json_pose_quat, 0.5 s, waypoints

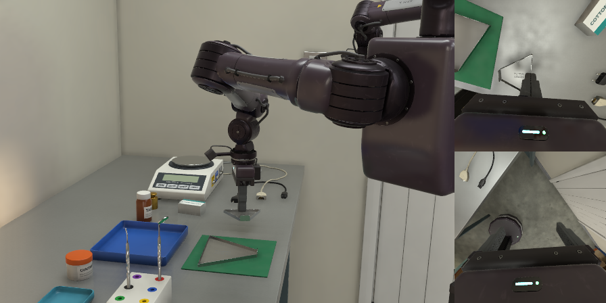R 516 -440 291, 0 0 -100, 0 -100 0, 110. L 530 56 55, 1 0 -100, 81 -58 0, 0. Camera -460 961 513, 74 -64 -22, -65 -76 1
{"right": {"position": [0.516, -0.440, 0.291], "rotation": [0.000, -1.000, -0.001, 0.001], "gripper": 0.110}, "left": {"position": [0.530, 0.056, 0.055], "rotation": [0.000, 0.889, 0.457, 0.003], "gripper": 0.000}}

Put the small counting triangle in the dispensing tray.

{"right": {"rotation": [0.000, -1.000, -0.001, 0.000]}, "left": {"position": [0.582, 0.244, 0.070], "rotation": [0.000, 0.889, 0.457, 0.002]}}
